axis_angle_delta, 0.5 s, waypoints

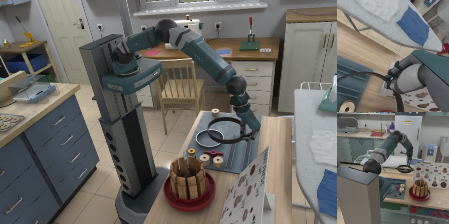R 712 -26 1018, -37 0 -93, 93 -2 -37, 0, tips 15 41 124, 24 54 125, 6 54 125. Base. Camera 1039 -834 1699, -57 63 -53, 79 59 -14

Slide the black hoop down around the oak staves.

position: -4.2 -16.0 4.3; rotation: 0.01 0.13 -0.99 13.9; thumb: 0.1 1.6 -0.7; index: -0.2 -0.7 -0.3; middle: 0.0 -0.8 -0.4
base: 0.0 0.0 0.0
